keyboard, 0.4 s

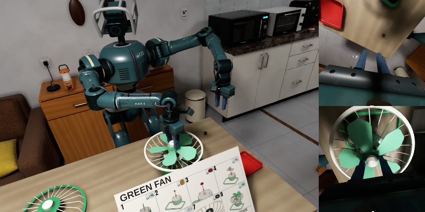R 7 592 668, 0 100 0, 53 0 -85, 40. L 259 561 881, 0 100 0, -62 0 79, 28. Base. Camera 759, -4 52 85, 100 9 0

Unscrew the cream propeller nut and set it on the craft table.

R> r1 s1 e47
